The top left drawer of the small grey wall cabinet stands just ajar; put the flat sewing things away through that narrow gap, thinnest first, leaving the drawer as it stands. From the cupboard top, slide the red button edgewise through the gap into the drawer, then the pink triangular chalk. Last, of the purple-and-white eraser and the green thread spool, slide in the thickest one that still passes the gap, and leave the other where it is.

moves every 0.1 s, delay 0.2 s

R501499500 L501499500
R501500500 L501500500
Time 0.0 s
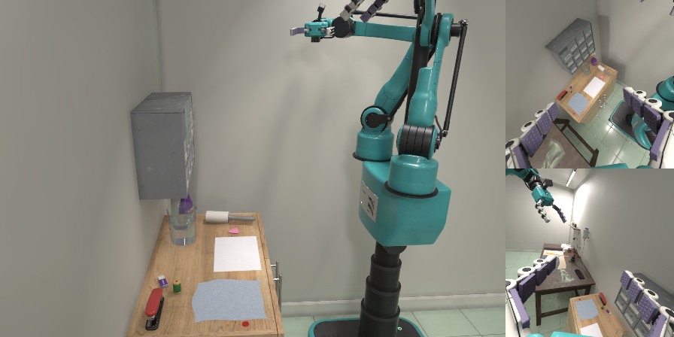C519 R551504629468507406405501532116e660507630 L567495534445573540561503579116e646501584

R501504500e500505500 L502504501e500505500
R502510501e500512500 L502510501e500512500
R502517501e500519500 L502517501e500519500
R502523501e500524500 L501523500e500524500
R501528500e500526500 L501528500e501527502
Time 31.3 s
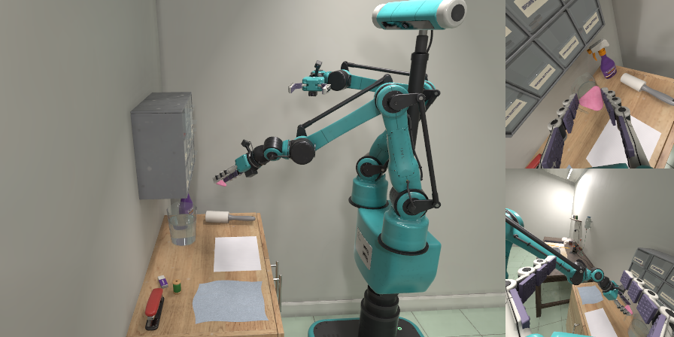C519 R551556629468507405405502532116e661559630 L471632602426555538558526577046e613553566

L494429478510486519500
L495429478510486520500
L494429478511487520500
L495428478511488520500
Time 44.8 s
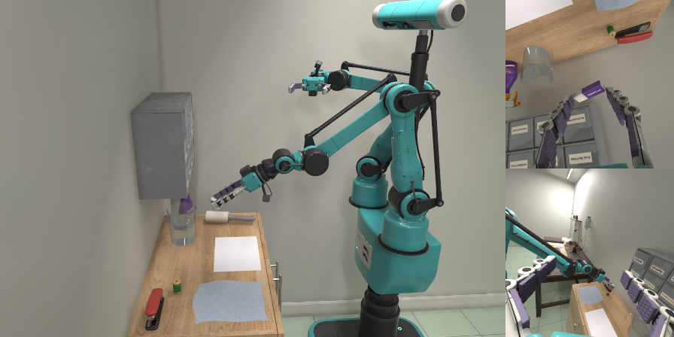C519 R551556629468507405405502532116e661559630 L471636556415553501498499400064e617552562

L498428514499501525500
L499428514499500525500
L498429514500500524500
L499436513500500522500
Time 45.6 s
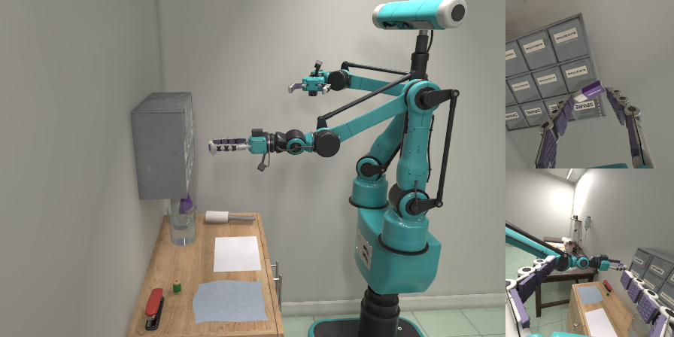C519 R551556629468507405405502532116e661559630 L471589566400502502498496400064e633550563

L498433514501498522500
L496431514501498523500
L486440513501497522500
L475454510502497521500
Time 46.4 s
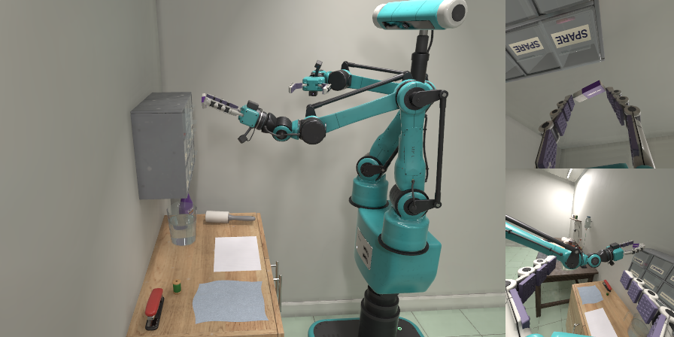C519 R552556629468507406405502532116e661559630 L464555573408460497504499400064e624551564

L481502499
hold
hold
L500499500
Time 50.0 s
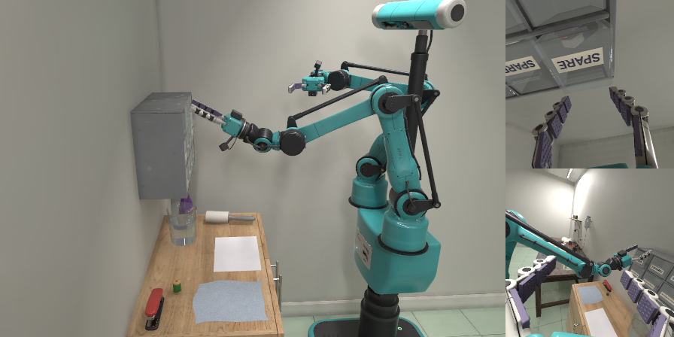C519 R551556629468507406405502532116e661559630 L453561574412453494507501400077e608554566

L547501503500500501516
L549503503
L548504503500500500510
L540503503500500500500
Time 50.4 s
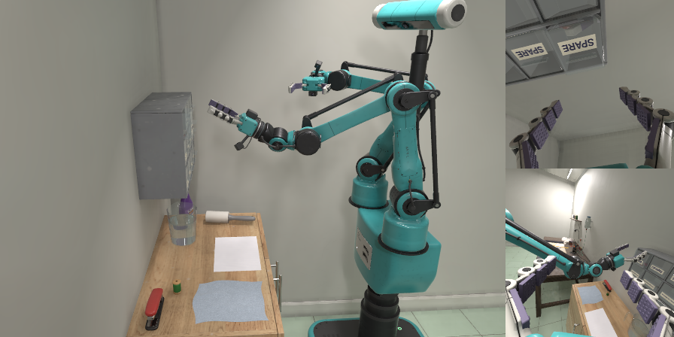C519 R551556629468507405405502532116e661559630 L468560575412453494507501400110e619552565

L530502502
L517501501
hold
hold
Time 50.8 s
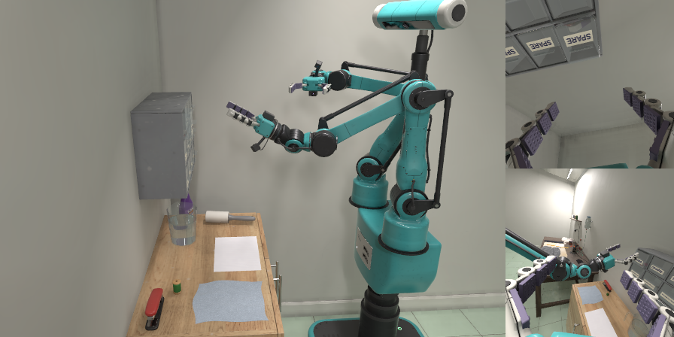C519 R552556629468507405405502532116e661559630 L480562575412453494507501400116e630550563

L502498500
hold
hold
hold
hold
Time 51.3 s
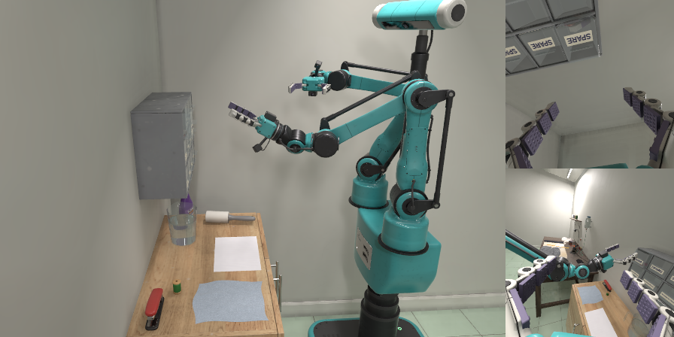C519 R551556629468507406405502532116e661559630 L481562576412453494507501400116e632550563

hold
hold
hold
hold
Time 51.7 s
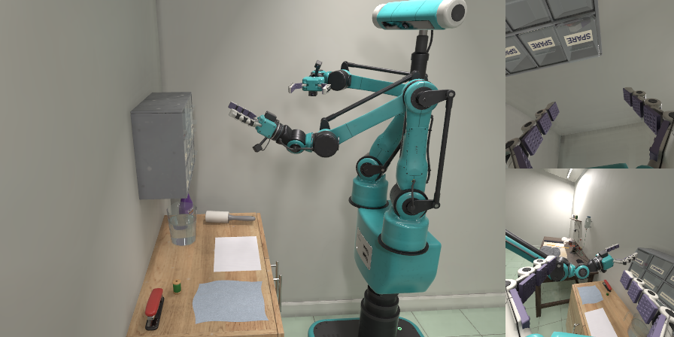C519 R551556629468507406405502532116e661559630 L481562576412453494507501400116e632550563

hold
hold
hold
hold
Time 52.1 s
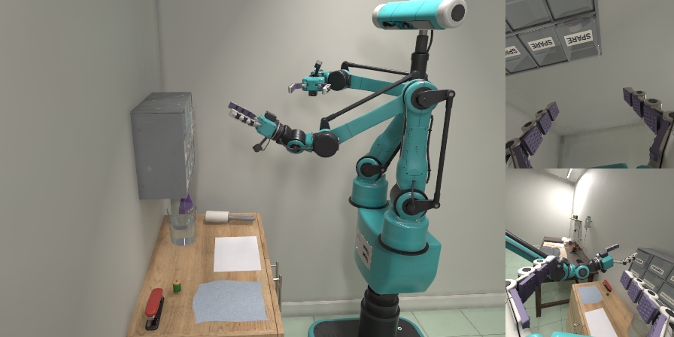C519 R551556629468507406405502532116e661559630 L481562576412453494507501400116e632550563

done
